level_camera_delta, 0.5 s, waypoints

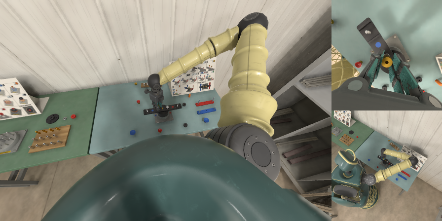R -60 662 479, 0 100 0, 62 0 79, 24. Base. Head -33 57. Camera 803, 0 84 55, 100 0 0

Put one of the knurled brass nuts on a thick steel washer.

R501503500500499500476 B500500500 E500500
